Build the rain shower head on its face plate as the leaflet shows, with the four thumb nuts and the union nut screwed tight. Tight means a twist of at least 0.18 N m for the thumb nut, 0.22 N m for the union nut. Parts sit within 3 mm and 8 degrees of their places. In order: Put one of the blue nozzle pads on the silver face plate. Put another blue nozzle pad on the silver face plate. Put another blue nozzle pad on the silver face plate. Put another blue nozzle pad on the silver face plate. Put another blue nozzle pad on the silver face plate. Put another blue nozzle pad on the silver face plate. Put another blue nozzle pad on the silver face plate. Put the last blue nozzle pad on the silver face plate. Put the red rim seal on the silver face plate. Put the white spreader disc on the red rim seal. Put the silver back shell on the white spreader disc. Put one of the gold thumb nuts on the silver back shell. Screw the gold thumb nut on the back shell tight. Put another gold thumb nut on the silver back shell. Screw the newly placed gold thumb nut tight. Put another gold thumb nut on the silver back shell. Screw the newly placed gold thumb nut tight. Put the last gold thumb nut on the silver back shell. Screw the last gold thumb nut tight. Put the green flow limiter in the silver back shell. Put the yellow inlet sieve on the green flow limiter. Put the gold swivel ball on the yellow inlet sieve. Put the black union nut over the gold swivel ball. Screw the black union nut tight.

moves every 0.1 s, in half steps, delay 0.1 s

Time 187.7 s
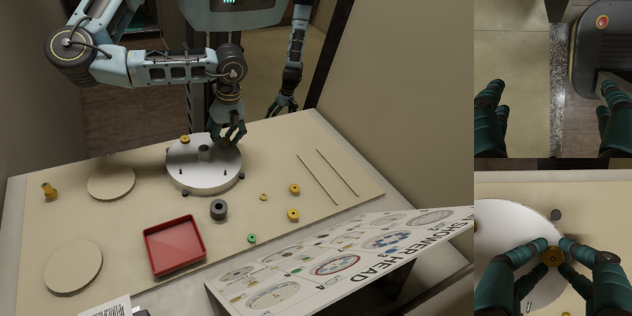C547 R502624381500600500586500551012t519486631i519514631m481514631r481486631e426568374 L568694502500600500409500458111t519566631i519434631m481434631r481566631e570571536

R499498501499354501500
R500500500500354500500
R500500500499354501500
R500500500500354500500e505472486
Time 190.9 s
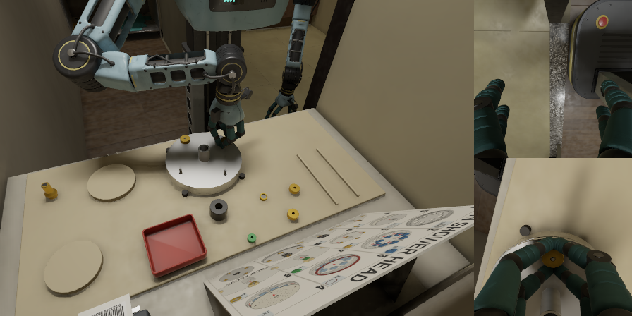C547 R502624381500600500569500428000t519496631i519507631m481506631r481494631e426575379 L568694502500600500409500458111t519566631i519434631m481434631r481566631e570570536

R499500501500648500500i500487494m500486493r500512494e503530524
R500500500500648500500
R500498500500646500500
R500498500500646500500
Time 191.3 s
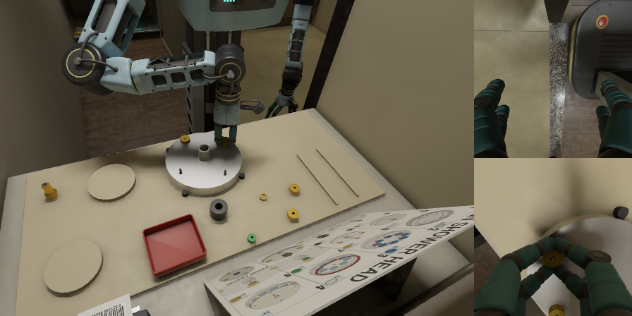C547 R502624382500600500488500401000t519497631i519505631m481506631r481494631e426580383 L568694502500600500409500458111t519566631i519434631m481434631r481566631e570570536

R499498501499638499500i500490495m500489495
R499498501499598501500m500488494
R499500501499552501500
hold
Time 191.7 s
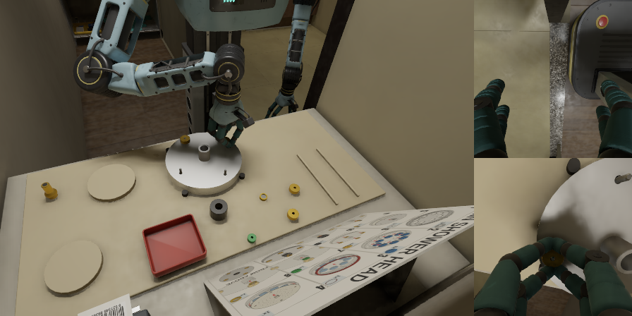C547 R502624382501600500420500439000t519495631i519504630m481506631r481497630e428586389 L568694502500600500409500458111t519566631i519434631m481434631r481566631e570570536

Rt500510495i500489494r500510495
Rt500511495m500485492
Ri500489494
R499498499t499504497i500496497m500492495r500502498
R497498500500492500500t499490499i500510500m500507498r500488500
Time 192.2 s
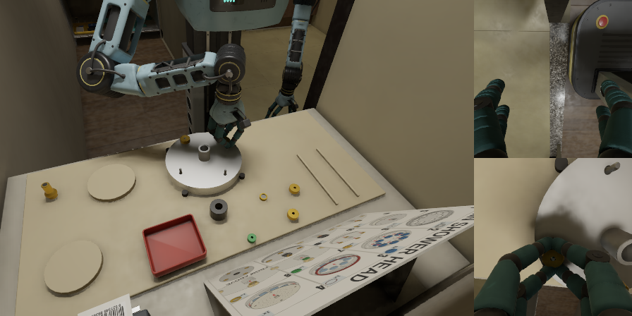C547 R502624382500600500416500446000t519494632i519505630m481508632r481497630e428587390 L568694502500600500409500458111t519566631i519434631m481434631r481566631e570570536

R496498502500454500500t499481500i500520501m500517500r500479502e491482484
R493500505500410500500t500481500i500520501m500517500r500478502
R486500504500378500500r500484501
R480500501500364500500t500496500i500506500r500493500
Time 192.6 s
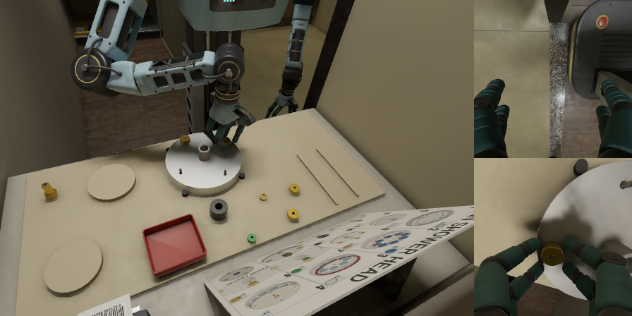C547 R501624382500600499438499421031t519476631i519523631m481522631r481478631e427585388 L568694502500600500409500458111t519566631i519434631m481434631r481566631e570570536

R478500494501362499500r500498500
R481500488500368500500
R488500489500408500500
R494500495500452500500
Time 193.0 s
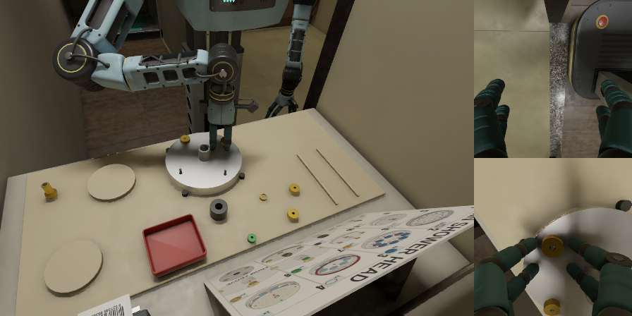C547 R498624381500600499514499401036t519474631i519526631m481526631r481474631e422578383 L568694502500600500409500458111t519566631i519434631m481434631r481566631e570570536

R499500499
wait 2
R499498499
Rt500506500i500494500m500494500r500506500
R497498497501500501500t500512500i500488500m500488500r500512500
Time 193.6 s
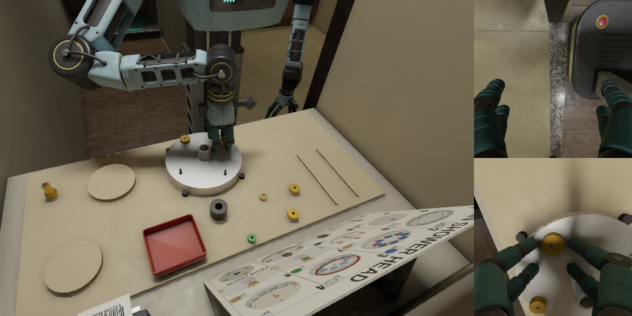C547 R498624380501600500526499403036t518474631i519526631m481526631r481474631e421576382 L568694502500600500409500458111t519566631i519434631m481434631r481566631e570570536

R497500500t500512500i500488500r500512500
Rt500507498i500490497m500490497r500511497
Rt500517491i500474487m500477488r500523488
Rt500523488i500466480m500471482r500529482
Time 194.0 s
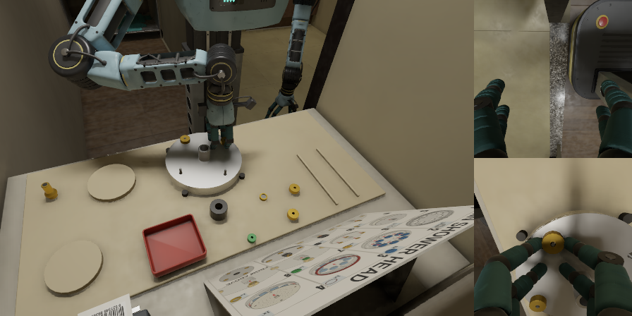C547 R497624380500600500526500403022t519481632i519520632m481514631r481486631e421576382 L568694502500600500409500458111t519566631i519434631m481434631r481566631e570570536

R500500500500502500500t500517493i500474487m500486492r500514492
R500498503500514500500t500512496i500482492m500496498r500504498
R500498506500528500500
R500498506500538500500t500512495m500495497r500505497
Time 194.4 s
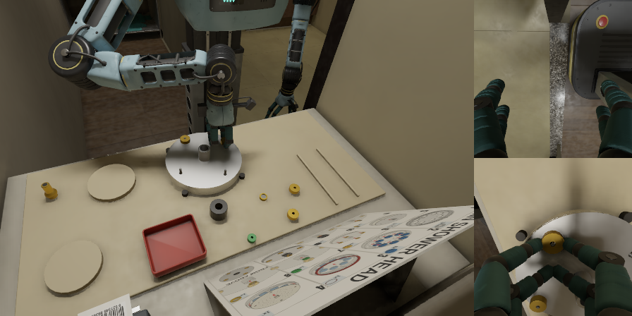C547 R497624380500600500524500403020t518481631i519518631m481506626r481494626e421576382 L567694502500600500409500458111t519566631i519434631m481434631r481566631e570570536

R499500507499542499500
R498498506499542499500i500480491m500494497r500506497e499504504
R499498507500542500500t501516494i500476489m500490495r500510495
R500498506500542500500t501519492i500472486m500486492r500514492
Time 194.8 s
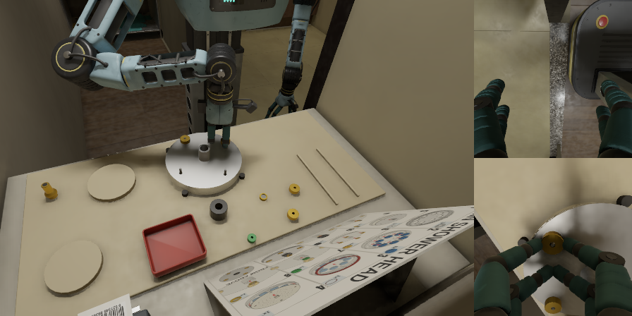C547 R497624381500600500501500400020t518481630i519518630m481506626r481494626e421578384 L568694502500600500409500458111t519566631i519434631m481434631r481566631e570570536

R500500506500540500500t501521490i500469482m500482489r500518489
R502500504500528500500t500524488i500465479m500479486r500521486
Rt500527486i500462475m500476483r500524483
R500498500500506500500i500461473m500475481r500525481
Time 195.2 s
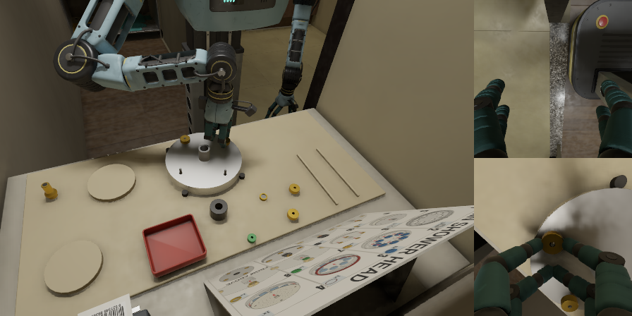C547 R497624382500600500478500402019t518482630i519518630m481505626r481495626e422579385 L568694502500600500409500458111t519566631i519434631m481434631r481566631e570570536

Rt501527486m500475482
hold
hold
R499498501500510500500
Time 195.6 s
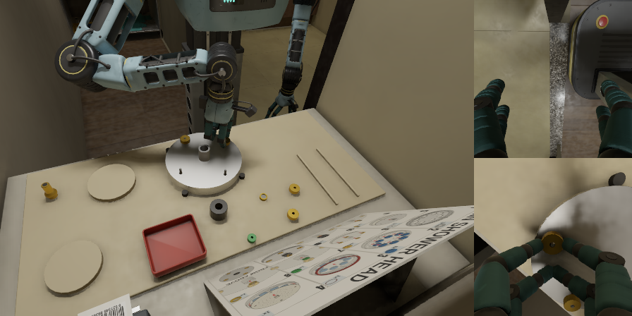C547 R497624383500600500476500403019t518482630i519517630m481505626r481495626e422579385 L568694502500600500409500458111t519566631i519434631m481434631r481566631e570570536

R499498501500516500500
R499498501499516499500
hold
R500498500
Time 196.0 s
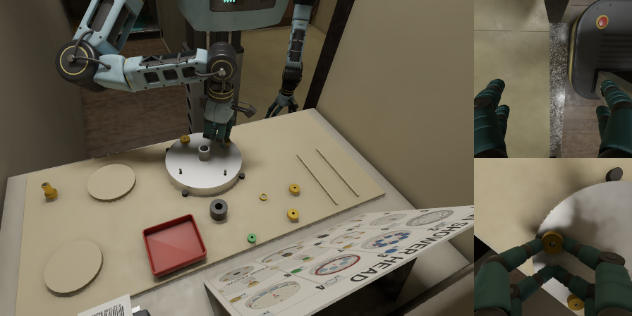C547 R497624383500600500470499405019t518482630i519517630m481505626r481495626e422580385 L568694502500600500409500458111t519566631i519434631m481434631r481566631e570570536

R500498500501502499500
hold
hold
Rt501521490i499469482m500481487r500520487
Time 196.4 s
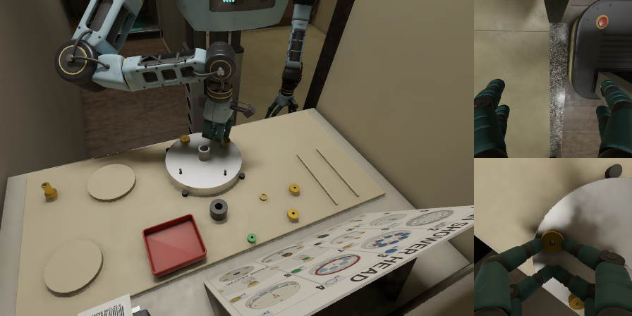C547 R497624383500600500469500405018t518482630i519517630m481505626r481495626e421580385 L567694502500600500409500458111t519566631i519434631m481434631r481566631e570570536

R504494498t500507498i500489496m500493497r500507497
R504484498t500499500i500501500m500501500r500499500
R504472498i500501500
R501464499t500498500i500502500m500502500r500498500e505488486
R504466498500496500500i500501501m500511505r500490505e506484481
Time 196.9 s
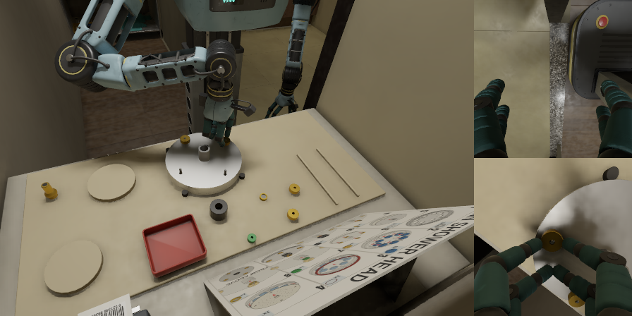C547 R497622383500600500469500405022t518480630i519519630m481507626r481493627e422580385 L567694502500600500409500458111t519566631i519434631m481434631r481566631e570570536

R516476488500478500500t500503499i500494498m500503502r500497502e521486476
R537488474500456500500t500503501i500499501m500509504r500492504
R561496455500428500500t500504499i500493498m500497499r500504499
R582498441500404500500t500500501i500502501m500505501r500495501
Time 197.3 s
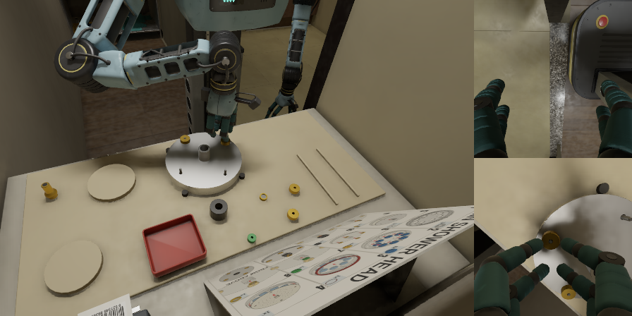C547 R500618381500600500479500402019t518482630i519517630m481513629r481487630e425577381 L567694502500600500409500458111t519566631i519434631m481434631r481566631e570570536

R597498431500388500500i500502501m500504501
R603498426500378500500
R606500423499374499500
R607502424500372497500
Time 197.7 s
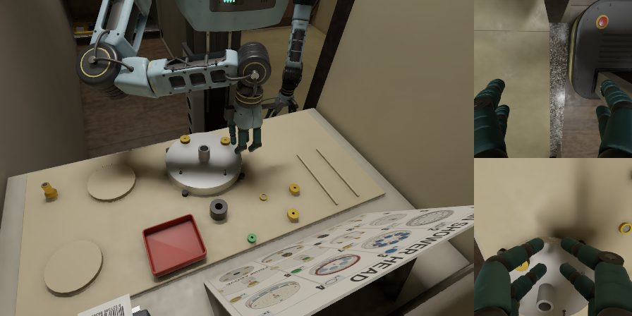C547 R515618370499600501540501408020t518482631i519517631m481517631r481483630e440575374 L568694502500600500409500458111t519566631i519434631m481434631r481566631e570570536

R606504423498372496500
R605504424498374496500
R598504429498382496500
R587504438497396497500
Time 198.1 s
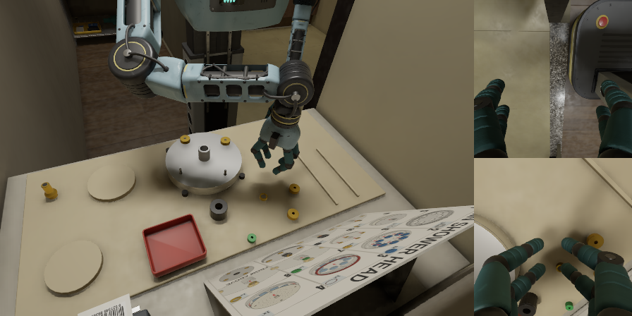C547 R534619356499600502592501462020t518482631i519518631m481518631r481482631e459568369 L568694502500600500409500458111t519566631i519434631m481434631r481566631e570570536

R567504452497420497500
R545504468497444497500
R523502483497468497500
R508502491
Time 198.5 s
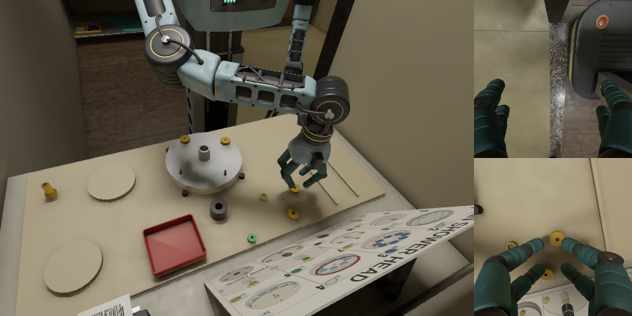C547 R547620347499600502599501514020t518482631i519518631m481518631r481482631e475562370 L568694502500600500409500458111t519566631i519434631m481434631r481566631e570570536

hold
hold
hold
hold
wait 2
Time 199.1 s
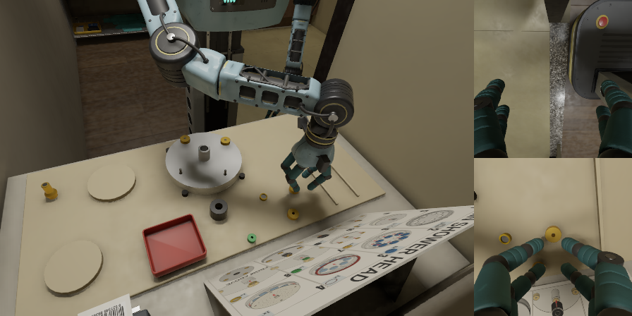C547 R548620345500600500598500520020t518482631i519518631m481518631r481482631e476561371 L568694502500600500409500458111t519566631i519434631m481434631r481566631e570570536

R496498502
hold
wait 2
R497520513
R497542521
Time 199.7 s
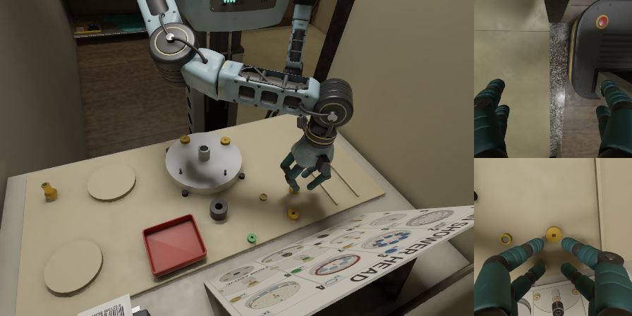C547 R548620345500600500598500520020t518482631i519518631m481518631r481482631e476561371 L568694502500600500409500458111t519566631i519434631m481434631r481566631e570570536

R496554523
R495550514
R496536507
R496526504t501505500i500495500m500496500r500504500
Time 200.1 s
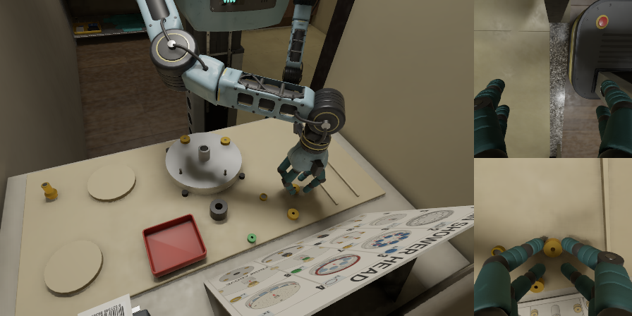C547 R548628348500600500598500520020t518482631i519518631m481518631r481482631e476565372 L568694502500600500409500458111t519566631i519434631m481434631r481566631e570570536

R499514501
R497508500t500505500i500495500m500496500
Rt500505500i500495500m500496500r500504500
Rt500505500i500495500m500496500
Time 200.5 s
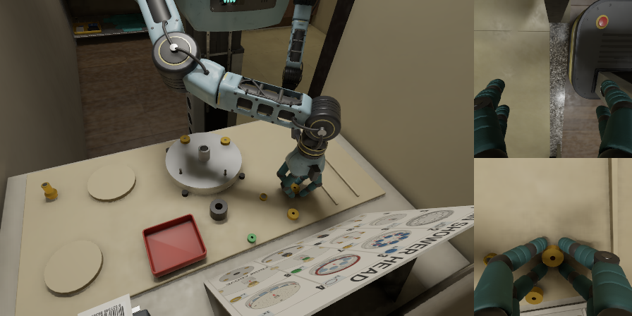C547 R548631349500600500598500520011t519486631i519514631m481514631r481486631e476566373 L568694502500600500409500458111t519566631i519434631m481434631r481566631e570570536

Rt500505500i500495500m500496500r500504500
Rt500505500i500495500m500496500r500504500
Rt500505500i500495500m500496500
R499496501i500496500m500495500r500504501
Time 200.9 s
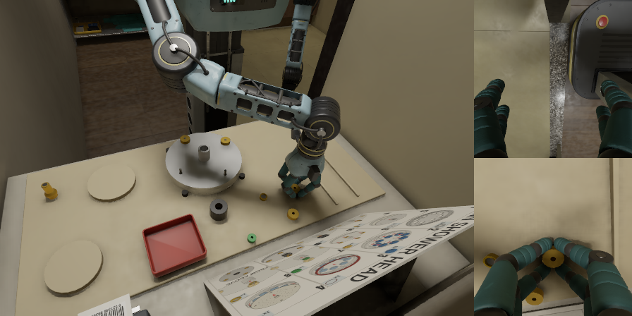C547 R548632349500600500598500520000t519492631i519508631m481510631r481490631e476567373 L568694502500600500409500458111t519566631i519434631m481434631r481566631e570570536

R499486501t500501500i500500499m500495500r500499501e498490493
R497476500t500503498i500494497m500496498r500503498
R497466500t500506497i500491496m500494496r500507496
R495462503500496500500
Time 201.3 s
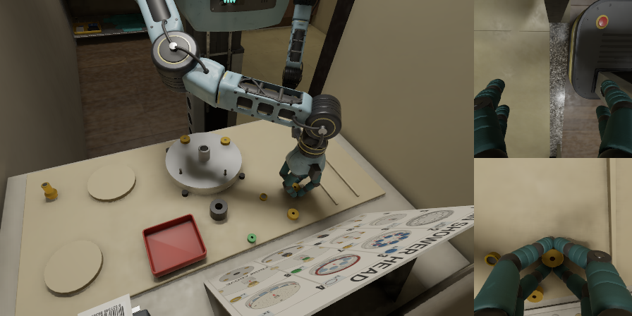C547 R548630349500600500598500520000t519494631i519508631m481507631r481490631e475565372 L568694502500600500409500458111t519566631i519434631m481434631r481566631e570571537

R476450506500478500500
R451440507500454500500m500495498
R417444509500424500500i500491496
R390458515501398501500t500506498i500490496m500494498r500507498
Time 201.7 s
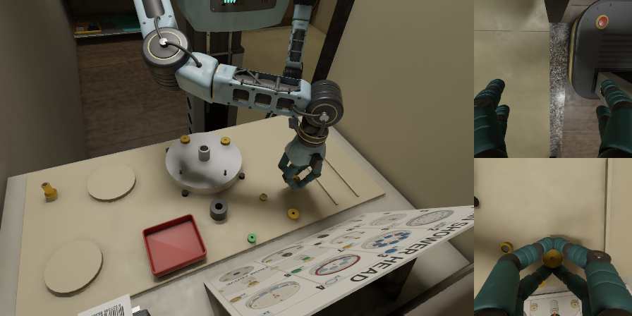C547 R545622349500600500595500531000t519494631i519507631m481506630r481492630e470563369 L568694502500600500409500458111t519566631i519434631m481434631r481566631e570570537

R371470519501380501500t500507497i500489495m500493497r500508497
R360476522503368503500m500492497e362474487
R354478523503364503500e358466497
R354480523502362504500
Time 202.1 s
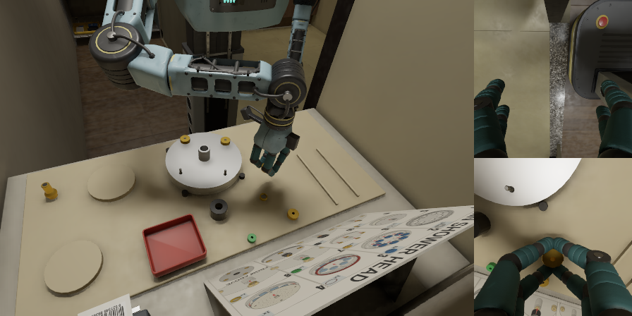C547 R524615352501600499556500583000t519495631i519507631m481506630r481493630e449561365 L568694502500600500409500458111t519566631i519434631m481434631r481566631e570570536

R354486523500362503500
R354492523500362503500
R364496521503372503500
R378500520503386503500
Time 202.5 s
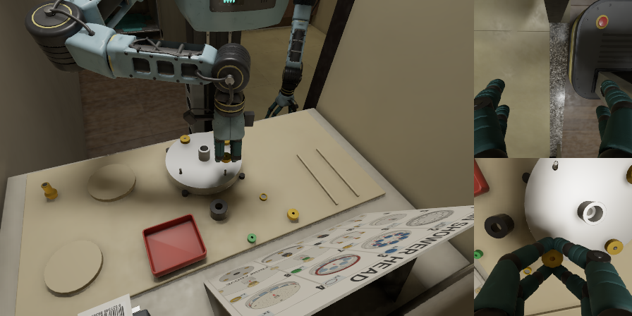C547 R499613356500600499478501597000t519495631i519507631m481505630r481493630e424554369 L568694502500600500409500458111t519566631i519434631m481434631r481566631e570570536

R406516515503410503500
R434532511501434501500
R462532506500462503500
hold
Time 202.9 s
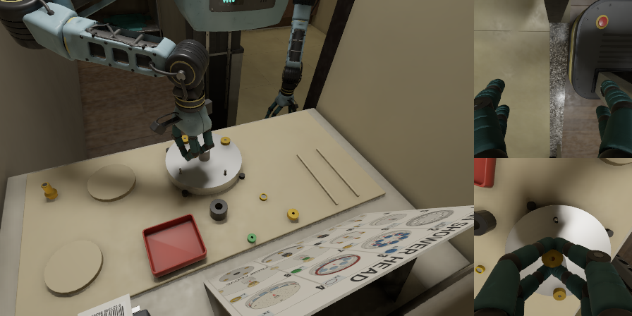C547 R482615359500600500427500569000t519495631i519507631m481505630r481493630e408549377 L567694502500600500409500458111t519566631i519434631m481434631r481566631e570570536

hold
hold
hold
hold
hold
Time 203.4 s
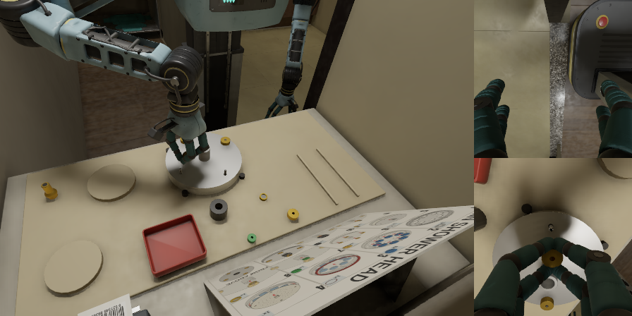C547 R479617359499600500422500563000t519495631i519507631m481505630r481493630e407549378 L568694502500600500409500458111t519566631i519434631m481434631r481566631e570570536

R503500500
hold
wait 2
R486500485501492499500
R474502469501484499500
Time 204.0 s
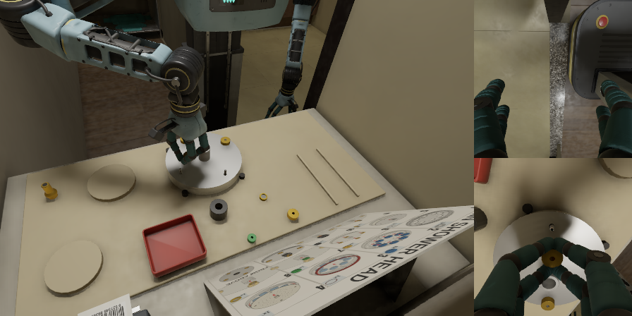C547 R480617359499600500422499563000t519495631i519507631m481505630r481493630e407550378 L568694502500600500409500458111t519566631i519434631m481434631r481566631e570570536

R471506466500478500500
R479508473499478499500
R488510487499484499500
R494510495
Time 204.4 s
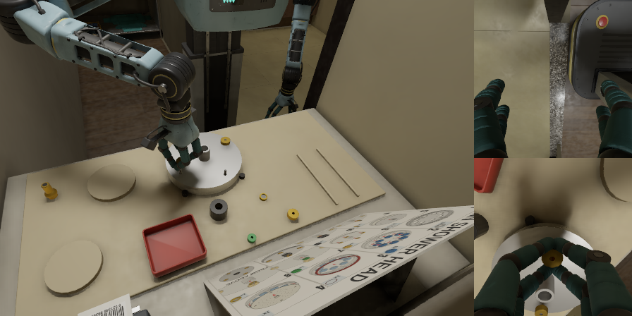C547 R476618354500600500416500554000t519495631i519507631m481505630r481493630e406549379 L567694502500600500409500458111t519566631i519434631m481434631r481566631e570570536

R499514499
R500516500
R501518501
R501516501
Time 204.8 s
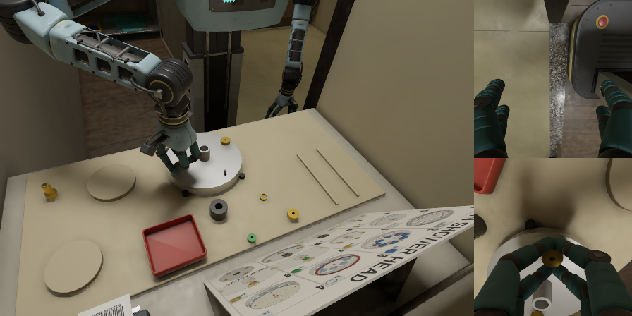C547 R475621353500600500414500551000t519495631i519507631m481505630r481493630e405549379 L568694502500600500409500458111t519566631i519434631m481434631r481566631e570570536

R501514501
R501510501500508500500
R501506501500548500500
R501502501500596500500
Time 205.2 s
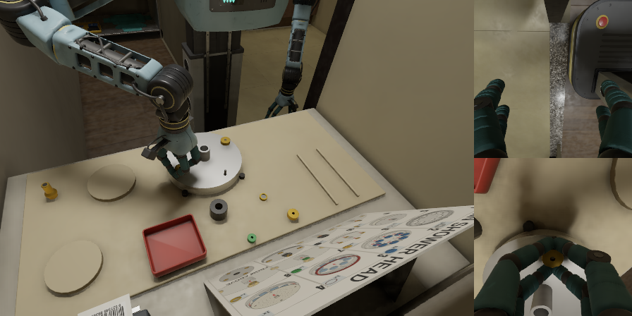C547 R475623353500600500415500552000t519495631i519507631m481505630r481493630e406550379 L567694502500600500409500458111t519566631i519434631m481434631r481566631e570570536

R501502501500630500500e501500499
R500502500500644500500i500489495
R500502500500646500500
R500502500501648501500
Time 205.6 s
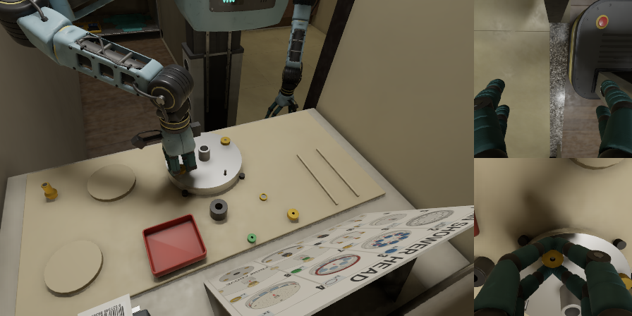C547 R475624353500600500464500593000t519495631i519507631m481505630r481493630e406550379 L567694502500600500409500458111t519566631i519434631m481434631r481566631e570571536

R500502500503648500500
R500502500501648499500
R500502500500648500500
R500502500500648500500
